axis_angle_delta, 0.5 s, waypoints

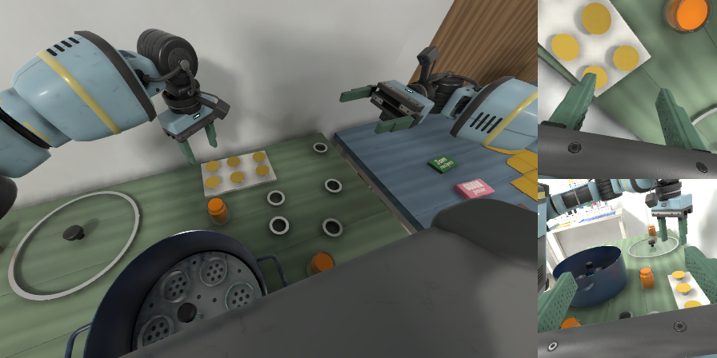R 460 -333 273, 0 100 0, 100 0 0, 110. L 580 8 165, 0 0 -100, -58 82 0, 62. Base. Camera 188 -26 498, 58 -21 -78, -34 -94 0

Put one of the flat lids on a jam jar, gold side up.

right position: -0.1 0.0 0.0
left position: 0.8 0.5 -11.8
base: 0.0 0.0 0.0
